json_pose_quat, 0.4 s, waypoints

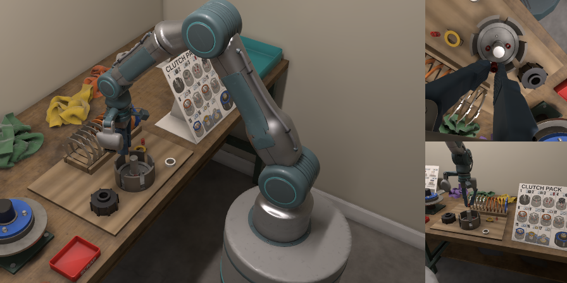R 531 157 134, -1 -1 -100, -61 79 0, 12. Base. Camera -407 745 1108, 53 -55 -65, -69 -72 5
{"arm": {"position": [0.531, 0.157, 0.134], "rotation": [0.006, 0.325, -0.946, 0.002], "gripper": 0.012}, "base": [0.000, 0.000, 0.000]}

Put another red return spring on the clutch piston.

{"arm": {"position": [0.526, 0.171, 0.124], "rotation": [0.008, 0.337, -0.941, -0.002], "gripper": 0.009}}
